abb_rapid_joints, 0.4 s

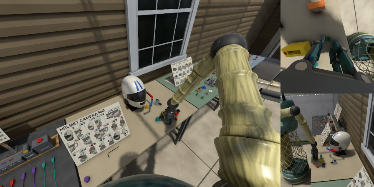R joints 115 31 4 104 -64 -18 -34, 647 -419 852, 0 -1 -100, -94 33 -1, 26. Torso joints 826. Base. Head -15 40. Camera 133 -23 1684, 74 -19 -64, -26 -97 0
MoveAbsJ [115.5,30.8,3.9,104.0,-64.3,-18.4,-34.4], vmax, fine, tool0;
g_MoveTo 26.0;
Set_torso [826.2];
Set_base [0.0,0.0,0.0];
Set_head [-14.8,40.1];

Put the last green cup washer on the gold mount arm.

MoveAbsJ [114.5,30.4,3.8,103.5,-64.5,-17.5,-34.1], vmax, fine, tool0;
